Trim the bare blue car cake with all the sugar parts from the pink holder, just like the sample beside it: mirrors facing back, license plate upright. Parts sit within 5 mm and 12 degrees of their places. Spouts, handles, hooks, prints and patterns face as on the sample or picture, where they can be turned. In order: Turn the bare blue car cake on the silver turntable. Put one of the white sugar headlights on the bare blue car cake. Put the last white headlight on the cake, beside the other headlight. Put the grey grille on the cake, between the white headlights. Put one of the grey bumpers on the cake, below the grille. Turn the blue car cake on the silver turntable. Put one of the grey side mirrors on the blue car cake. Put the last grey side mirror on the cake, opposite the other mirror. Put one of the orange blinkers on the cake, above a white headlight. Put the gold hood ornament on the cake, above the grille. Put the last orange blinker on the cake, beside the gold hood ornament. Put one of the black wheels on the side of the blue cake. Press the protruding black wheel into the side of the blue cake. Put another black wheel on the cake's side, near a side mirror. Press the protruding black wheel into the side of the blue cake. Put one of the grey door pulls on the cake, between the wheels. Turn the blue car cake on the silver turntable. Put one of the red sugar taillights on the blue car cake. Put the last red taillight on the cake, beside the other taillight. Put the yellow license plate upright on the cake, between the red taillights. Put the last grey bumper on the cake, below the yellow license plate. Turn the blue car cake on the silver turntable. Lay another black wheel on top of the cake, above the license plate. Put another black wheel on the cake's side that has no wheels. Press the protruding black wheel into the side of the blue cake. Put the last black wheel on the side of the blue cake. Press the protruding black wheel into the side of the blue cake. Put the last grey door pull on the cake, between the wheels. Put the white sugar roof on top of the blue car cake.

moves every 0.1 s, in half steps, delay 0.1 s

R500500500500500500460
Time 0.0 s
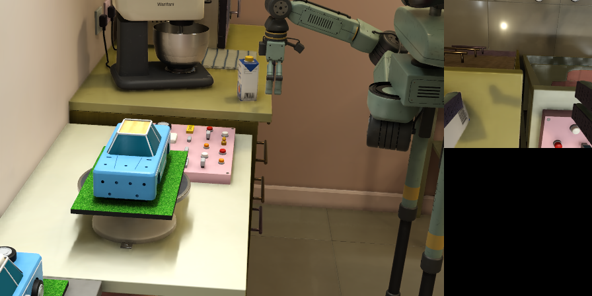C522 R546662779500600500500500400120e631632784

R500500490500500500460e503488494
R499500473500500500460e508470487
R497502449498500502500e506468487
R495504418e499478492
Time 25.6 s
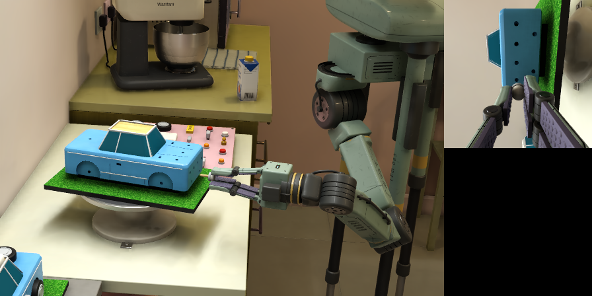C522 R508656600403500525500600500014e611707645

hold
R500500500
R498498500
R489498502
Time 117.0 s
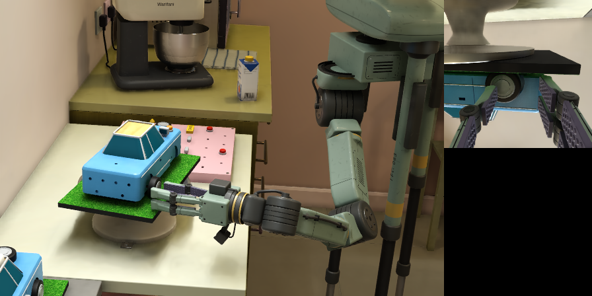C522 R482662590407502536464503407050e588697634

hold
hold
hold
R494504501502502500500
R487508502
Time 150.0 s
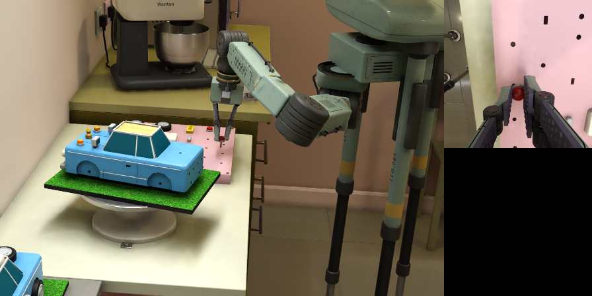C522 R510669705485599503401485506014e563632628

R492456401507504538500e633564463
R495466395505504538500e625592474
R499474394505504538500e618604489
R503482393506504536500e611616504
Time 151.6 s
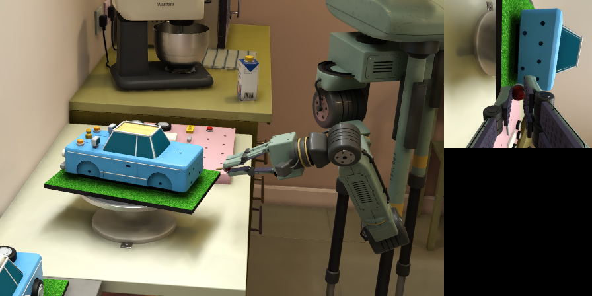C522 R518658613407528525472404504014e609709646

R464490422506502536500e461504491
R446488449504502531500e461502491
R448492482504502521500
R465496504502500513500
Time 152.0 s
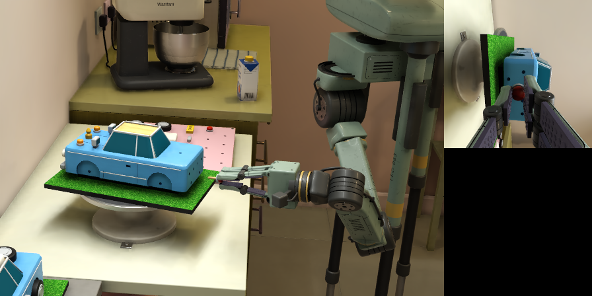C522 R509656598404502528498400500014e601710645

R485498505
R496498501
hold
hold
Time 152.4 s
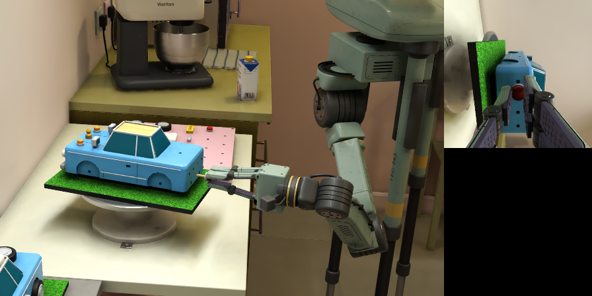C522 R508656599404500527500400500014e600711645

hold
R500500502
hold
R500500502
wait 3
R489500502
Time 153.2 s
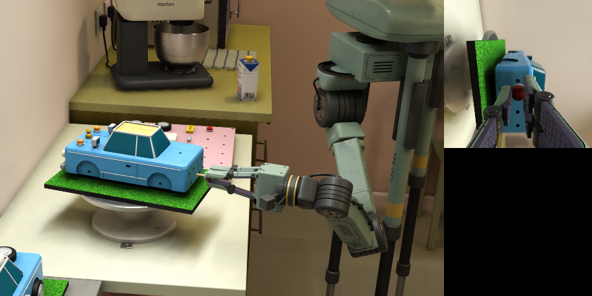C522 R507656599404500528500400500014e600711645

R481500505
R479500506
R482500507
R484504507
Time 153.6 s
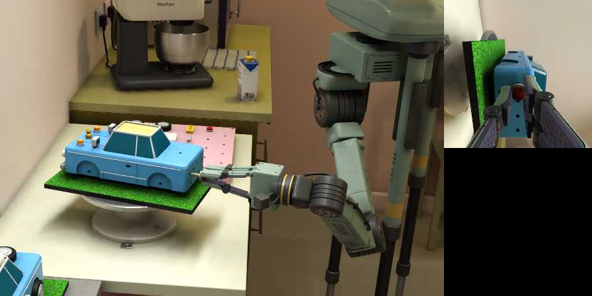C522 R503656600404500528500400500014e598711645

R484506507
R480506509
R478506510
R478506510
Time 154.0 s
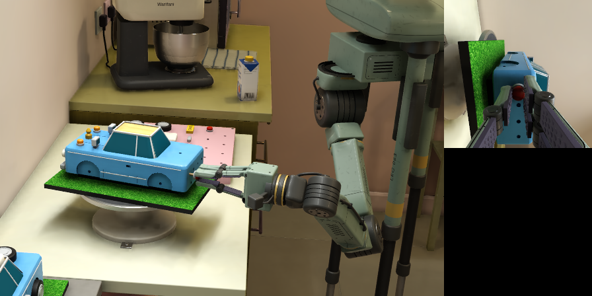C522 R501656601404499527501400500014e596712646

R480506509
R484506507
hold
hold
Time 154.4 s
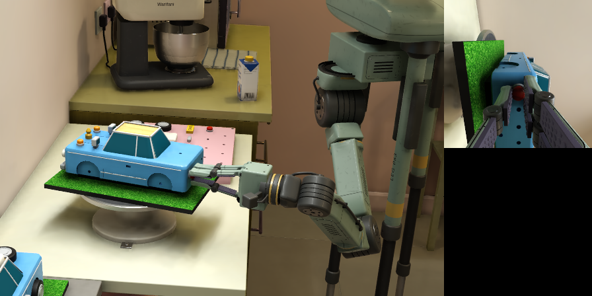C522 R499656602404499527501400500014e596712646

R493500503
R498496500500502498510
R498496500500502500508
R498496502500500500500
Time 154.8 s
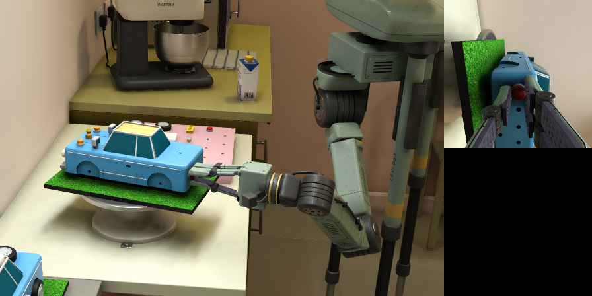C522 R498656602404500528500400500021e595712645

hold
R502500498
R515500495
R531498496499500496511e521494498
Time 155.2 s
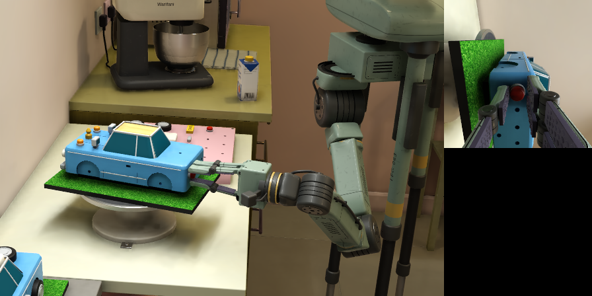C522 R500656601404500528500400500022e596712645

R548490513496500487500e535488496
R554482538493500480500e542484495
R534474567492500476500e536484492
R508472589493502474500e525478486
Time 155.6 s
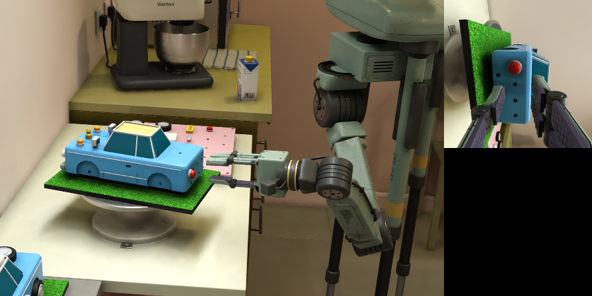C522 R509652609405514527487401504033e604709644

R493474602493502474500e519472483
R489476604493502474500e514464478
R489478604493502474500e509456471
R489480604493502474500e504446466
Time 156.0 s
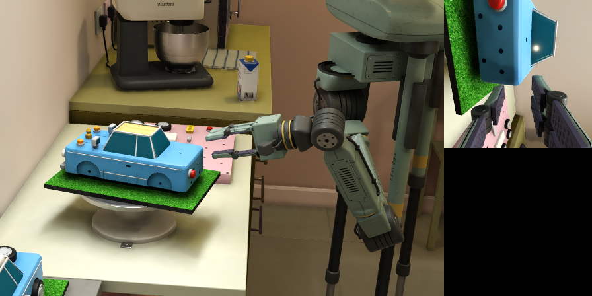C522 R507646635410536525465407510033e607701639

R489482606493502474500e499436461
R489486606493502474500e493428460
R489488604493502474500e485418459
R489488602492502476500e477410459
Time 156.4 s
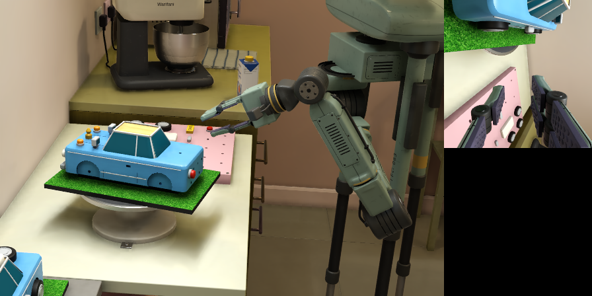C522 R504643658420555523447416516033e606685631

R491490606493502474500e465396461
R493494604495502475500e459394468
R493496606495502475500e446384476
R493498604494502477500e436384484
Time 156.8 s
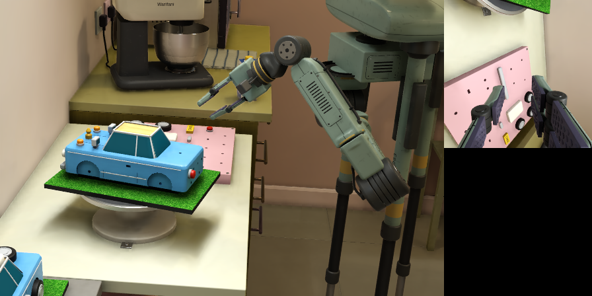C522 R502642678431569520434428520033e597661623

R495500607492502476500
R495504605493500474500
R497508607493500474500e409386518
R497510605494502477500e411394532
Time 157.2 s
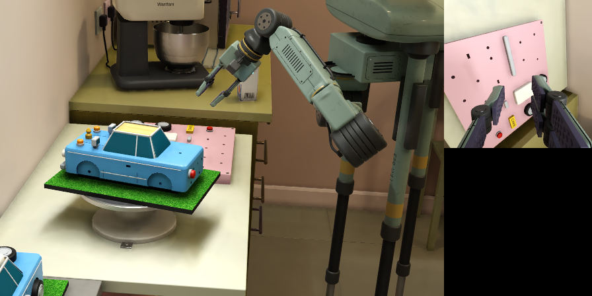C522 R501643702445582515421443524033e578634625

R499514604495502475500e408400544
R499520604495502475500e400412559
R499526604493500474500e374448564
R500532602493500474500e357484571
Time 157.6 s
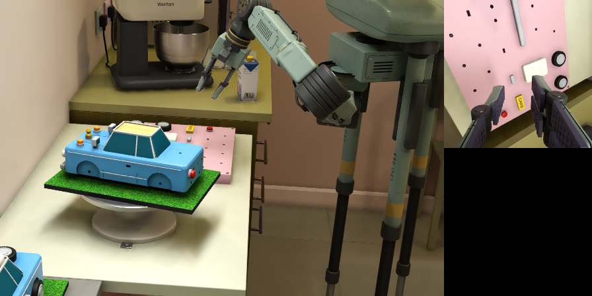C522 R501647724463592511412461527033e555615636

R500542598495502475500e360506578
R501550594495502475500e377510583
R502560586492500476500e404504582
R502570576492500476500e425504576
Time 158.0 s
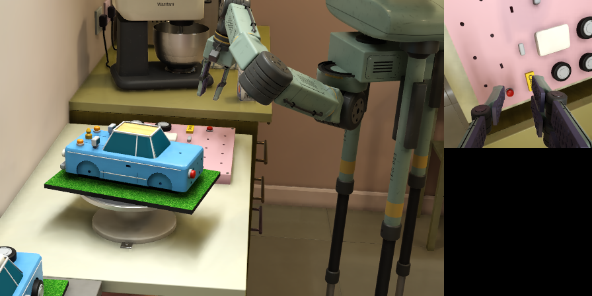C522 R501660747484599504406483529033e528616654

R503582562495502475500e438516562
R502590543494502477500e449528547
R502584523497500483500e465536526
R501568508500500490500e480532509
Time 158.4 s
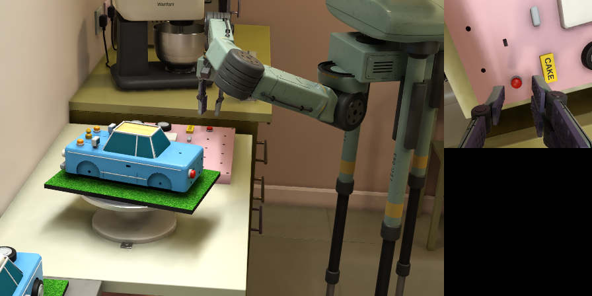C522 R501678755500600500404499530033e516621665

R502548500
R502532500
R500516500
hold
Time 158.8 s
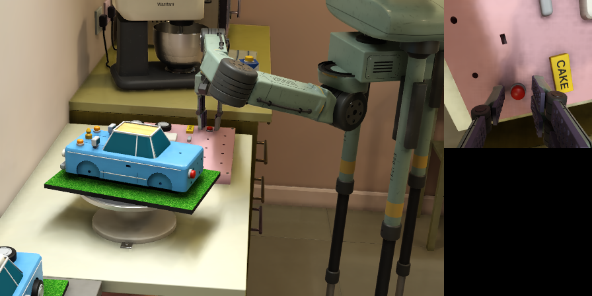C522 R501684755501600501405500530033e515625665

hold
R500500500500500500468
hold
hold
hold
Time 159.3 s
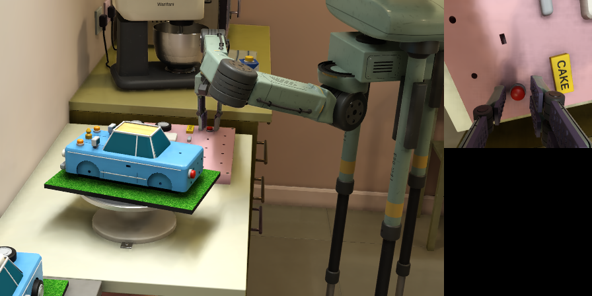C522 R501684755500600501405500530023e515625665

hold
hold
hold
hold
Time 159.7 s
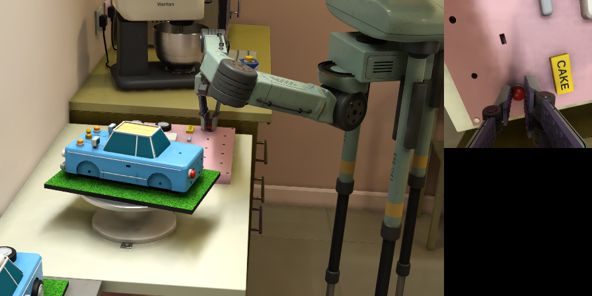C522 R501684755500600501405500530014e515625665

R500496500
R500484500
R498468500500500502500
R498450498501500506500
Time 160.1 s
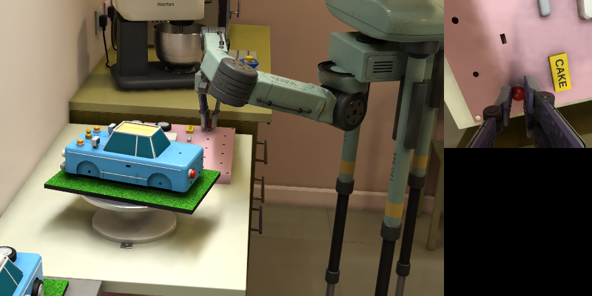C522 R501681755500600501405500530014e515623665

R499434492502500511500e523466488
R502418478505500519500e540460471
R503406462507500526500e556466451
R504412446509500526500e565482437
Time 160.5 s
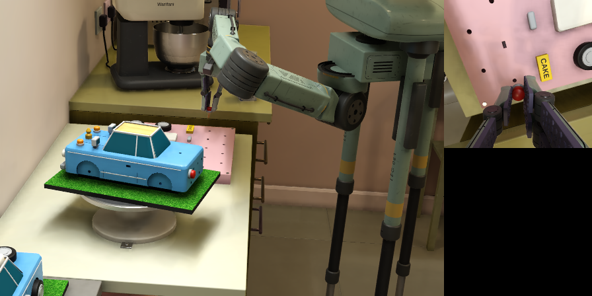C522 R502661749483598506406482530014e523616659

R504418432509500528500e572496428
R507430420507498528500e577512425
R508436412507498528500e580532421
R509444406509500528500e585548424
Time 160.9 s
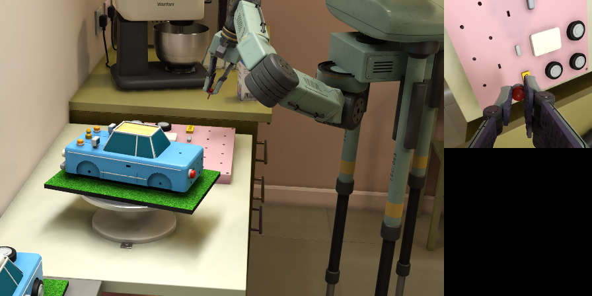C522 R504645731462592512412460527014e541619642

R510452404509500526500
R510460400507500528500
R511466396507498528500e594584440
R511472396507498528500e620580447
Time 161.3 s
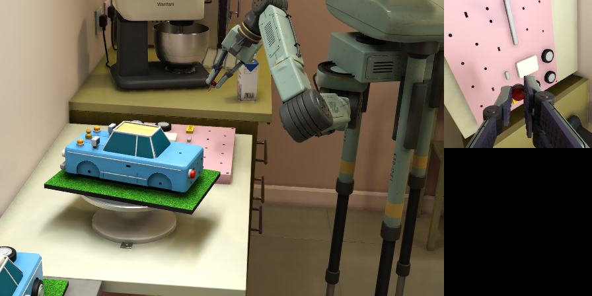C522 R506637712446582517421443524014e560635628

R512476392509498528500e621594459
R513482395509500528500
R513490395507500528500
R511496394507498528500e566626508
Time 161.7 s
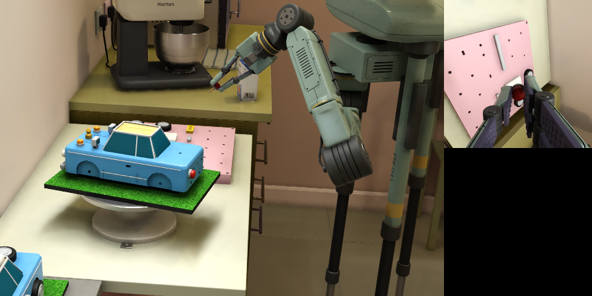C522 R509633689429567522436426520014e582660623

R512500390509498528500e561628521
R512506390509498528500e549628533
R511512394507500528500e535622543
R511518394507500528500e525614551
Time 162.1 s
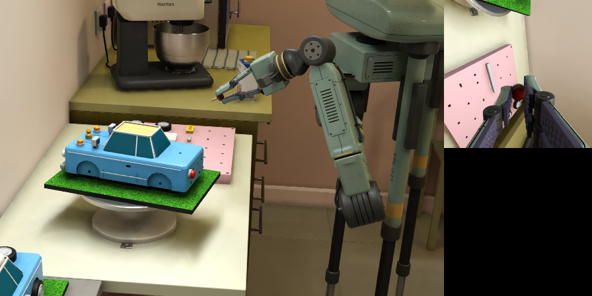C522 R513635662415546526456411514014e593688630

R511524396509498528500e516604558
R511530396509498528500e509598561
R510536400509498528500e503584562
R508542402509498528500e497574560
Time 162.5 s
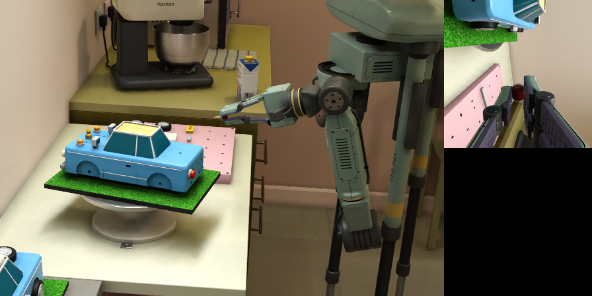C522 R515642639407524528477403507014e595709643

R505548405507498528500e493564558
R500554413507498526500e490554555
R494556424508500524500e487544548
R485544450505500519500
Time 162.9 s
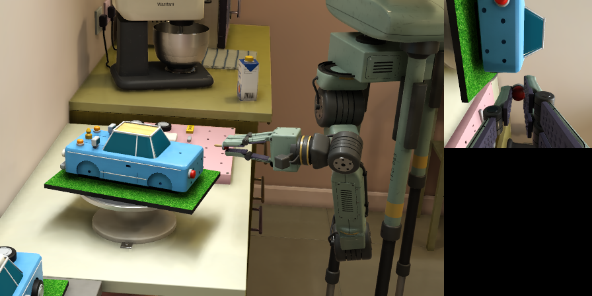C522 R515653621404504528496400501014e593722655

R482528474504498513500
R487512492
hold
hold
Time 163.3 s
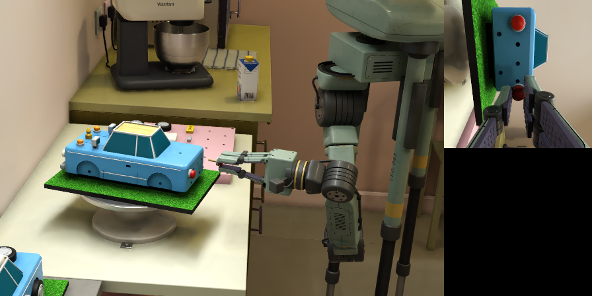C522 R513656619404500527500400500014e591724658

hold
R491500502
R481500505
R479500506
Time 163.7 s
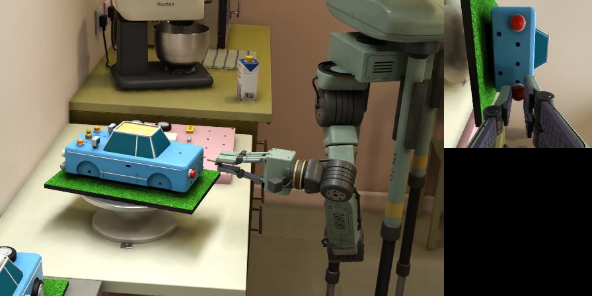C522 R510656620404500528500400500014e590724658

R482500507
R483504505
R483506503
R479506502
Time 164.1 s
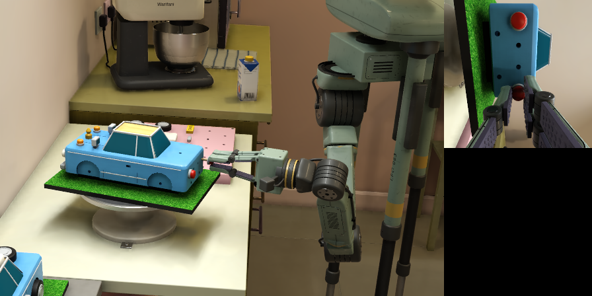C522 R508656621404500528500400500014e589725659

R477506504
R477506504
R479504504
hold
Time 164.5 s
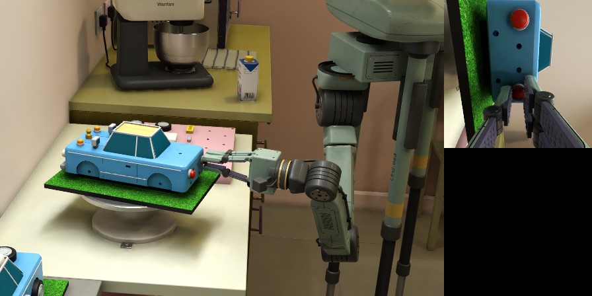C522 R504656621404499528501400500014e587725659

hold
R494500501
R498496502500502498510
R500496502500502500508
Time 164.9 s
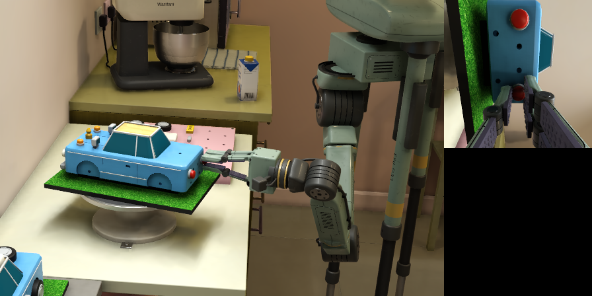C522 R504656621404500528500400500014e587724658

hold
hold
R502500498
R515498497498498498500
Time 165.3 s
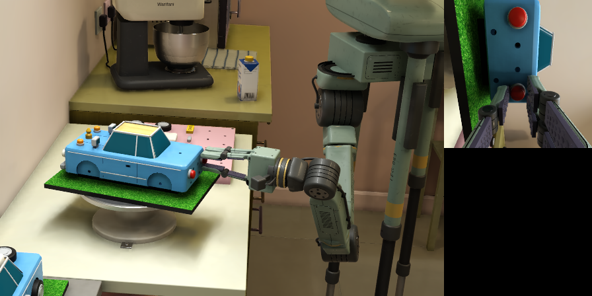C522 R504656621404500529500400500022e587724658

R528492501499498494515
R525472529499498486500
R515456564496498475500e520466459
R496456587494498468500
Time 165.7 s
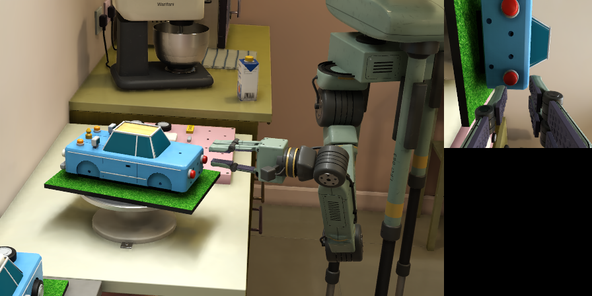C522 R509649630405514526486401502037e591720653

R484464597494496466500
R473472603494496466500
R471482604494496468500
R469490604496498469500e478422443
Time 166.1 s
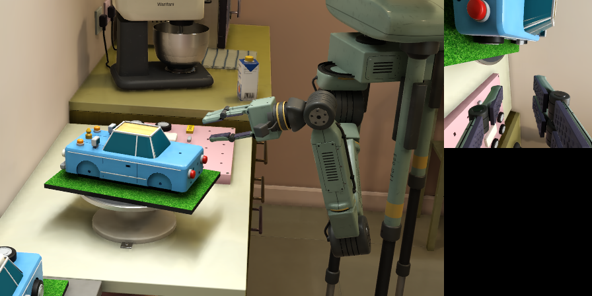C522 R503644653410539522461408506037e589708641

R467498604496498467500
R469504604496496469500
R469510604494496468500e443398455
R469514604494498466500e449376456
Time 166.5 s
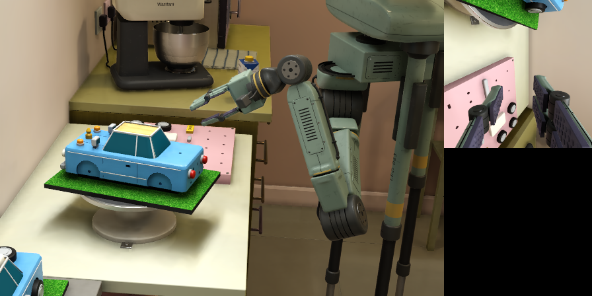C522 R496645673421558518442419507037e579687629

R469518604496498467500e441370469
R471522604496496467500e424378484
R471526602496496469500e425374498
R473530601496496469500
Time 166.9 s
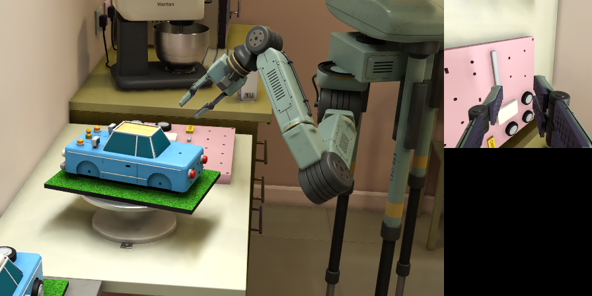C522 R489651698440579512421439508037e564657625

R478532600496498469500e400408536
R480534600496498469500e395422552
R483536601496496467500e406418560
R487540601496496467500e416416568
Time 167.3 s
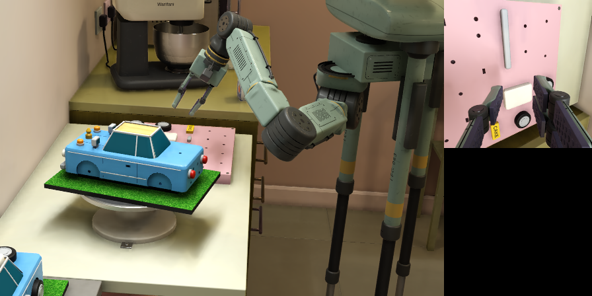C522 R485658718458591508410458508037e541637636

R492542600496496469500e415440576
R496544599496496469500e411470583
R502548600496498467500e413490588
R511552594498498469500e425500586
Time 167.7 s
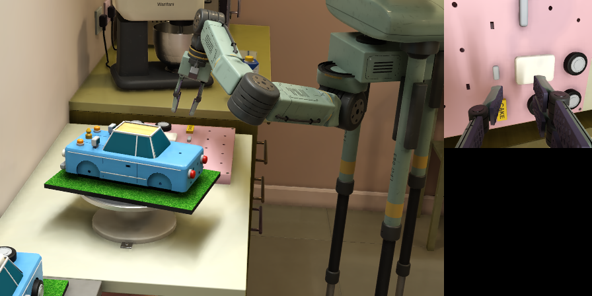C522 R484668740482598503402482506037e522628654

R521556587497496471500
R518560558498496477500
R511560527499498486500
R504550509
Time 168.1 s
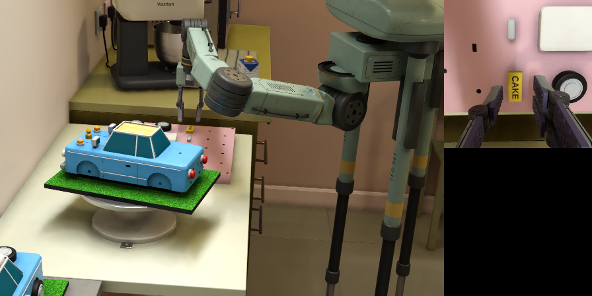C522 R487681753500600500400500504037e511633667

R502532502
R500516500
hold
hold
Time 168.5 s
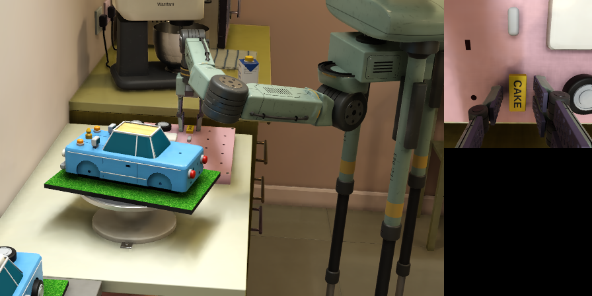C522 R487685753500600500400500504037e511635667

hold
R502500500500502500463
Re502494498
R500500500500500500500
R500498500
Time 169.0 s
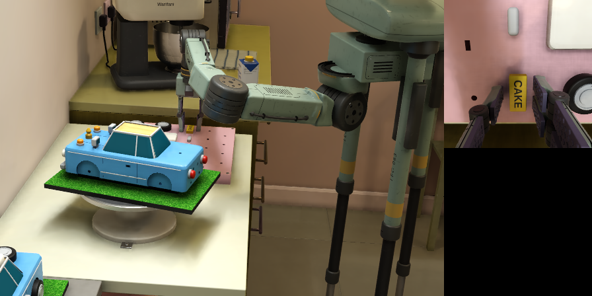C522 R487685753500600500400500505030e511635667

R500486500
R498470498
R494452487501500506500
R491444470502502513500
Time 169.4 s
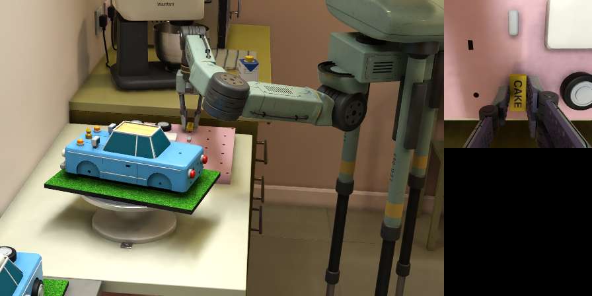C522 R487681753500600501400500505020e512632666

R489444439504502521500e547476444
R489450415505504525500e568486417
R494456401505504527500e582498409
R500460398503502529500
